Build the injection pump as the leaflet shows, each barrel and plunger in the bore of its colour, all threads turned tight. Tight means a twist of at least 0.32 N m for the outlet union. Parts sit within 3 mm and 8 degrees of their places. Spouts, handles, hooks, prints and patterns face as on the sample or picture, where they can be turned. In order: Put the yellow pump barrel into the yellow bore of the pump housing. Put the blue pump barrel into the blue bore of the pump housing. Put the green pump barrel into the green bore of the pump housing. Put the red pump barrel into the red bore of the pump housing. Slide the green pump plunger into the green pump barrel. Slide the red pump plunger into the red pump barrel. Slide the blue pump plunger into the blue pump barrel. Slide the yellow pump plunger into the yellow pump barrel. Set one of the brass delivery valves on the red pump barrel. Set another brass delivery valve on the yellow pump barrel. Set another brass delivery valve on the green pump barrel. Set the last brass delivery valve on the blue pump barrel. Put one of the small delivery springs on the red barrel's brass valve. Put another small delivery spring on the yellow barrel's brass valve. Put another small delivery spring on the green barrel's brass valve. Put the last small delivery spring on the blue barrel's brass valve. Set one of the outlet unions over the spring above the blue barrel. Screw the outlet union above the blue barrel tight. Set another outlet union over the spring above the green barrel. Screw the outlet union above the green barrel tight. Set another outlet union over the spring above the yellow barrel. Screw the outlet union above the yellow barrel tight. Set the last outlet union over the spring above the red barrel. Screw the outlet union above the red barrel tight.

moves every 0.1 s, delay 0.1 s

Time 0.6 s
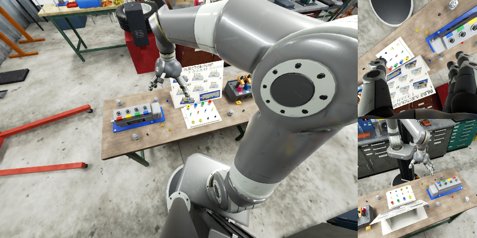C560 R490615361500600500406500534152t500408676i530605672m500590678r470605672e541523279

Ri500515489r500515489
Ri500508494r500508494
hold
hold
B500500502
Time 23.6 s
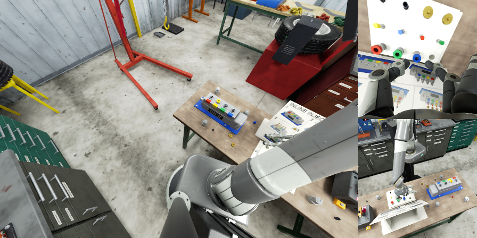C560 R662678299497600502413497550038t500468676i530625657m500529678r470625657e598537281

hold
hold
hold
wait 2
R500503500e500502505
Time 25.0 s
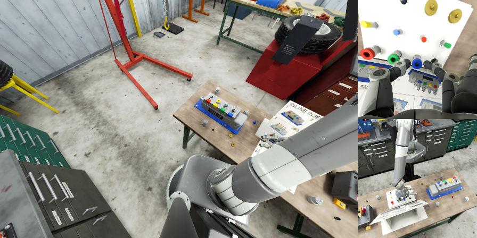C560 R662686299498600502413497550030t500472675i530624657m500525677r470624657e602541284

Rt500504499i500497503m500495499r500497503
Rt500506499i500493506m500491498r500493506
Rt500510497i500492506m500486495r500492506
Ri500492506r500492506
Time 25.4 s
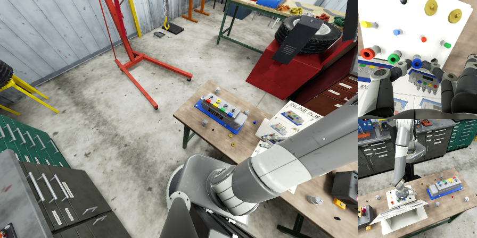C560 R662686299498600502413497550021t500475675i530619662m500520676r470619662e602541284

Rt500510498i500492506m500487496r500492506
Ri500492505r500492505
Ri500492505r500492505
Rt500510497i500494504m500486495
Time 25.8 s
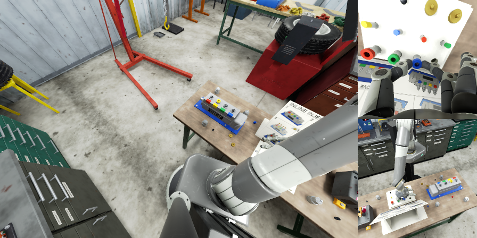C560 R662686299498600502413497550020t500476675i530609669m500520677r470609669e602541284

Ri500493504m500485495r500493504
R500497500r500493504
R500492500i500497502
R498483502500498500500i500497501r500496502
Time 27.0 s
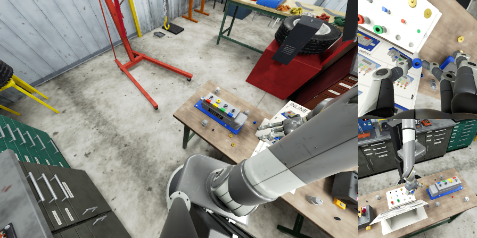C560 R644663317498600501403498522019t500477675i530595676m500519678r470597676e583529279

R465481534500493501500
R466482534500493501500
R467483534500493501500
R466484535500493501500
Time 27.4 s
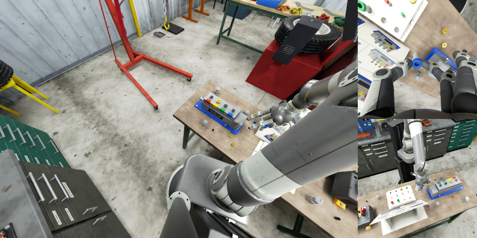C560 R629654332498600500401498511019t500477675i530595677m500519678r470597676e574526278

R465484535500493500500
R465485535500491500500
R465486535500490501500
R466489534500488501500
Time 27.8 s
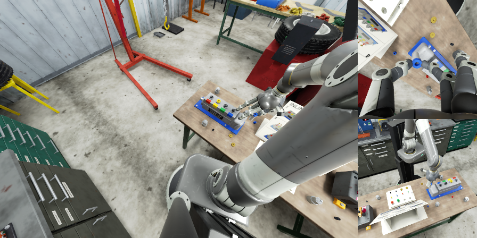C560 R613648348498600500400498498019t500477675i530595677m500519678r470597676e568525279

R466494532500486500500
R469501528501487500500e493504514
R474509524501489500500
R482513516500493500500
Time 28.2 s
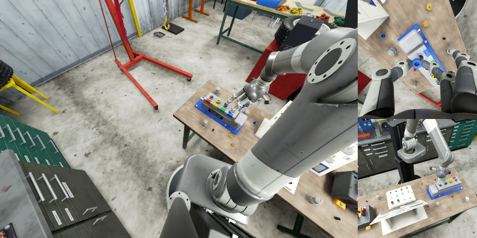C560 R599646361498600499402498479019t500477675i530595677m500519678r470597676e565526284

R491513508500497501500
R496508503501499501500
R499503501501499500500
hold
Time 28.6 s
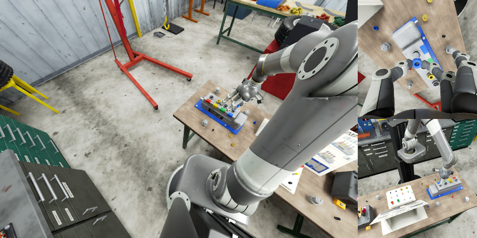C560 R595651364497600499403497474019t500477675i530595677m500519678r470597676e565528289

hold
hold
hold
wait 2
R501503500501500502500
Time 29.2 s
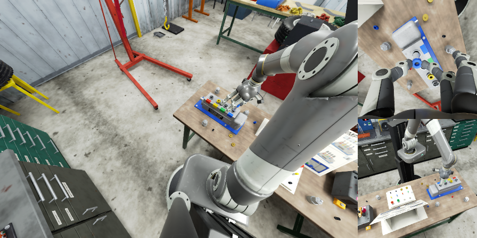C560 R595651364497600499404497474019t500477675i530595677m500519678r470597676e565528289

R501506500502500504500
R501509500502500503500
R500510500
R499510500
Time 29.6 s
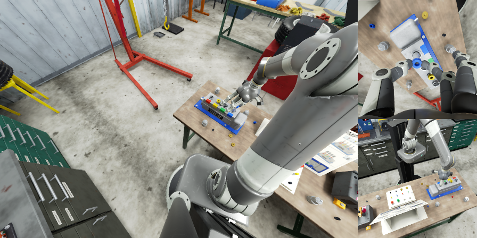C560 R595655365494600501404494474019t500477675i530595677m500519678r470597676e567528289

R500511500
R500516499
R500519500
R500517500
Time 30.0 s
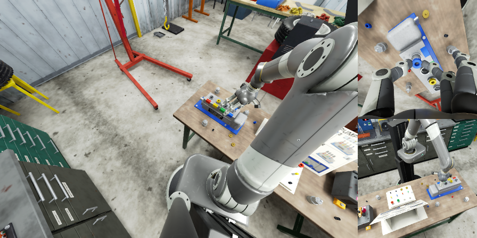C560 R595661365494600501404494474019t500477675i530595677m500519678r470597676e568530292

R500511500
hold
R500500499
hold
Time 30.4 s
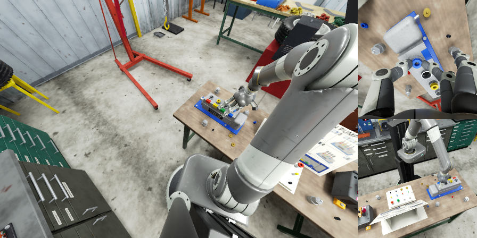C560 R595665365494600502404494474019t500477675i530595677m500519678r470597676e570532295

hold
R500500500t500508497m500488495r500499500
Rt500503499m500496498
Rt500499500m500501500r500501500
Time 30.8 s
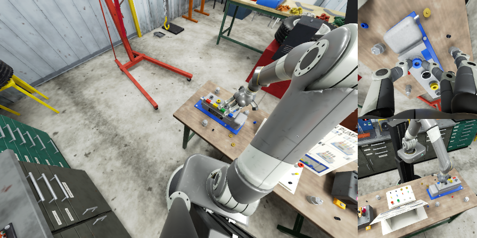C560 R595665365494600502404494474020t500476675i530595677m500520678r470596676e570532295

Rt500498500m500502500r500501500
Rt500496500m500503500
Rt500495500m500504500
Rt500494500i500515492m500505500r500513492
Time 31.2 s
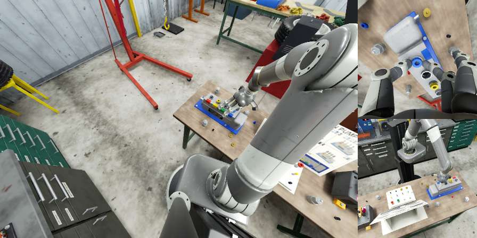C560 R595665365494600502404494474025t500474675i530595677m500523678r470597676e570532295

Rt500497500i500522487r500520487
Ri500522486m500503500r500520487
Ri500515490r500515489
Ri500510492r500510492
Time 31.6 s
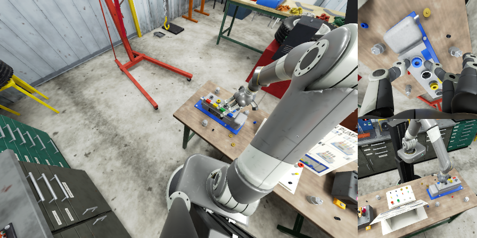C560 R595665365494600502404494474034t500470676i530616664m500527678r470616664e570532295

Ri500506495
Ri500503497r500504497
Ri500504496r500502498
hold
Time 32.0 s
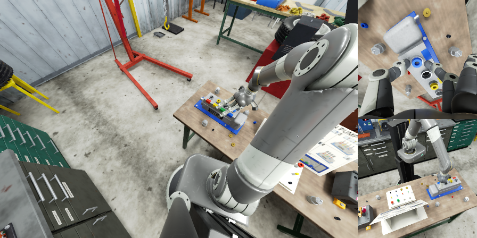C560 R595665365494600502404494474034t500470676i530621660m500528678r470624657e570532295

R500499500i500505496
R501495499500501500500i500503497r500504496
R502489498500503500500t500498500i500504497m500502500r500505496
R509484491500505500500i500501499
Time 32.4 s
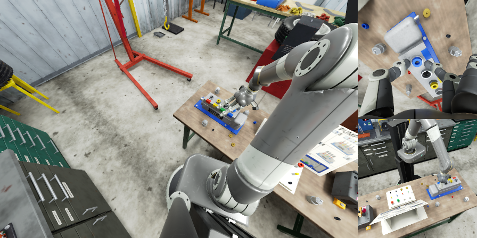C560 R595664364494600502403494475034t500470676i530624658m500528678r470620661e570531294

R518483482500509500500r500504496
R526487474499515500500
R531493470499520500500i500502498r500501499
R535499467499520499500
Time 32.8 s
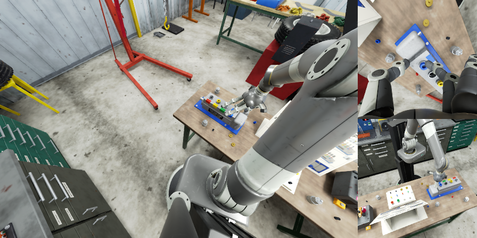C560 R602658357494600502401495489038t500468676i530623659m500530678r470624657e569528288

R538501464499517499500
R538503462499514500500
R539505462499512500500
R539506462499511499500
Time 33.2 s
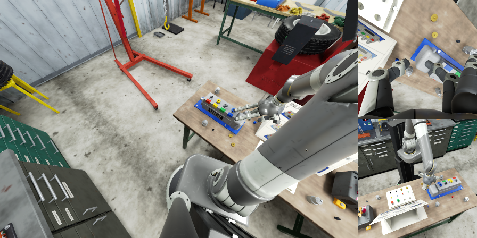C560 R621658340495600503402495518038t500468676i530623659m500530678r470625656e572526282

R539506462499510499500
R539506462500509499500
R539507463500509499500
R538508463499509500500e517506501
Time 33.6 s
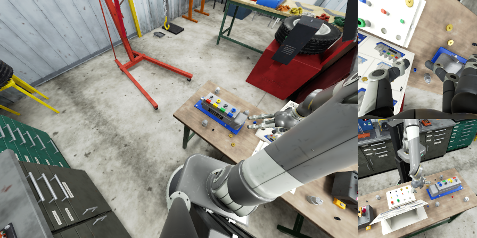C560 R638661323496600503406496533038t500468676i530623659m500530678r470625656e578527279

R538509463499509500500
R538510463499511499500
R539511462499512499500
R538513463499514499500
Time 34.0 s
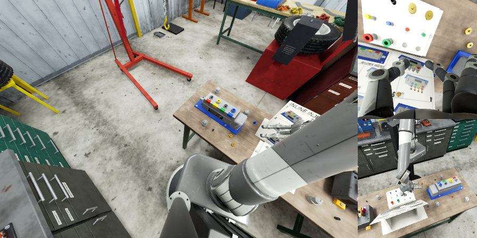C560 R656666307497600502412496547038t500468676i530623659m500530678r470625656e587531279

R536516465499515499500
R531519470499516499500
R525521476499515499500
R515519486500509499500
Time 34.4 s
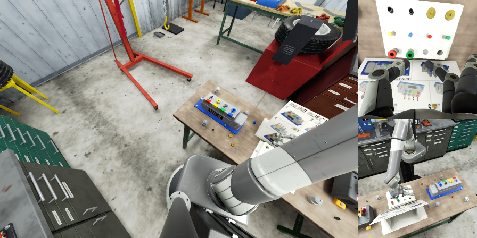C560 R671673292497600502426497567038t500468676i530623659m500530678r470625656e599537279

R506514494500503499500
R501507498
hold
R499499500500500500500
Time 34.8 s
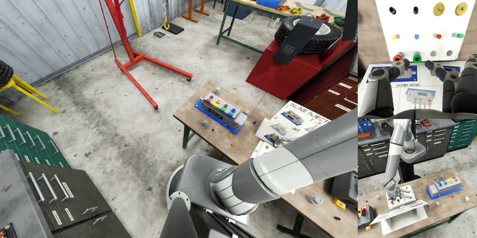C560 R674678289498600502429497571038t500468676i530623659m500530678r470625656e604541280

hold
hold
R500500501
hold
R500500500
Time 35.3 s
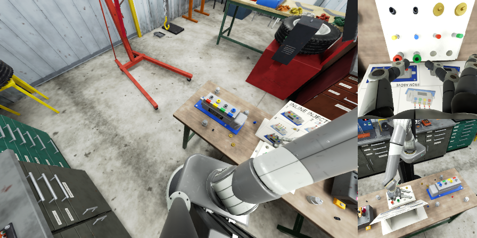C560 R673678290498600502429497571038t500468676i530623659m500530678r470625656e604541280

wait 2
R500503500
R500508501
R500513501e506507506
R500517500t500504500i500502498m500496500
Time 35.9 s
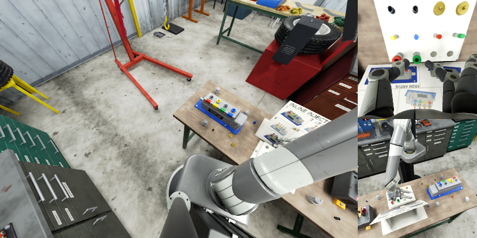C560 R673681290498600502429497571038t500468676i530623659m500530678r470625656e605541280

R500515500t500502500i500501499m500496499r500499501
R500509500t500502500i500502498m500497500
R500504500t500503500i500502498m500495499
Rt500507498i500499501m500489497r500495504
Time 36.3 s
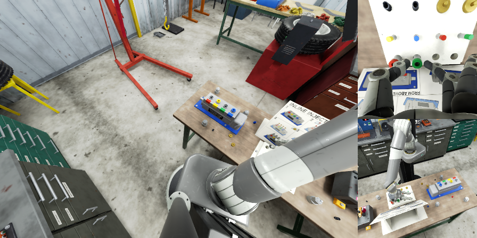C560 R673686290498600502429497571032t500470676i530622659m500526678r470624657e608545282

Rt500501500i500502498m500498500r500499500
Rt500505499i500499500m500494499r500496503
Rt500508498i500497503m500489497r500492506
Rt500510497i500493505m500486495r500492506
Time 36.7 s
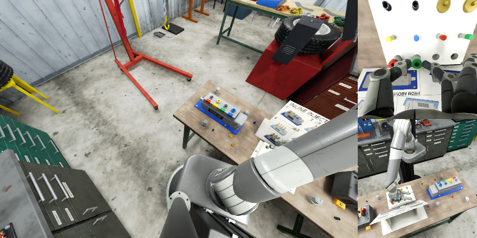C560 R674686290498600502429497571024t500474675i530619662m500521677r470621660e608545282

Rt500511497i500493505m500485495r500492506
Ri500493505r500492505
Ri500492505r500492505
Ri500492505r500492505
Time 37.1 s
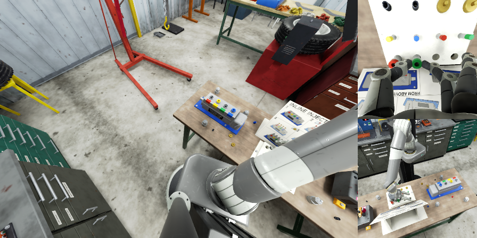C560 R674686290498600502429497571021t500476675i530611668m500520677r470611667e608545282

R500499500i500493504m500485495r500492505
R500494500i500493504r500492504
R499487501500501500500i500494503r500492504
R496477504500505500500i500494503r500493504
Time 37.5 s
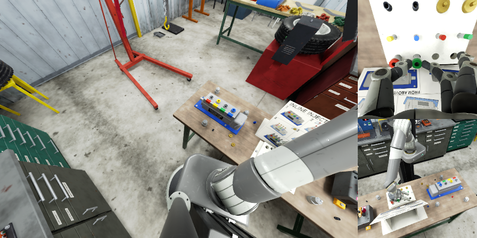C560 R673685290498600502429497571021t500476675i530602673m500520677r470601673e607544282

R490469509500510500500
R480467518500513500500i500496502r500496502
R472470527500513500500
R467474532500512500500
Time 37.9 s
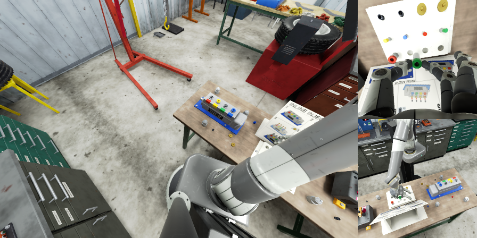C560 R667672296499600503441497581021t500476675i530597675m500520677r470595676e598537282

R465478534499510501500
R464481534499509501500
R464483535500508501500
R464483535500507501500e472491502
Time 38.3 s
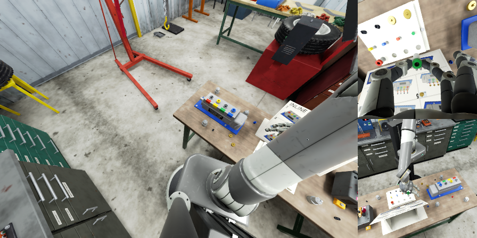C560 R652662310499600502455498589021t500476675i530596676m500520677r470594676e583530283

R464484535500506500500
R463485536500506500500
R463486535500506501500
R464487535500506501500
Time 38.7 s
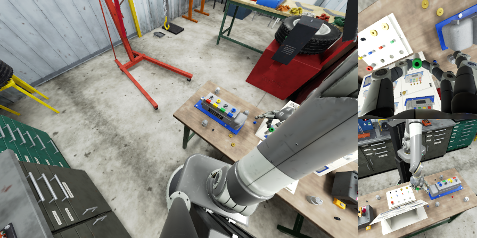C560 R635656326500600502464498593021t500476675i530596676m500520677r470594676e571526282

R464487536500506501500
R463487536500506500500
R463487536501507500500
R463488535501507501500
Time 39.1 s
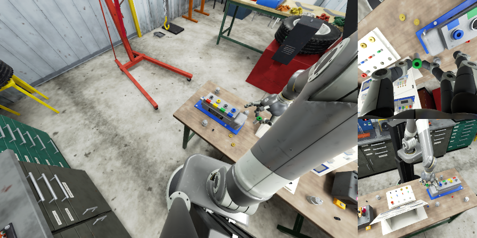C560 R619650342500600502473498596021t500476675i530596676m500520677r470594676e563525282

R462489536500508501500
R462490536500509500500
R462491536500511500500
R463495535500513501500
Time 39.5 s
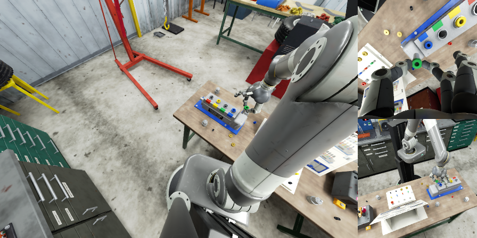C560 R602645358500600502487498599021t500476675i530596676m500520677r470594676e558525284

R464500534501515501500
R469508530501513500500e486508519
R474513524501508500500
R484515515500504500500
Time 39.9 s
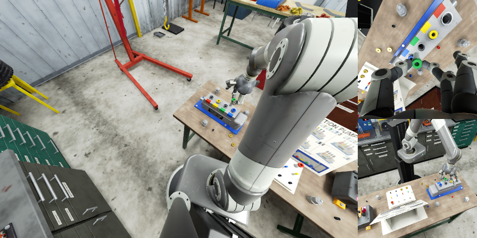C560 R587647372500600502507498600021t500476675i530596676m500520677r470594676e552527291

R494512506
R499506501
hold
hold
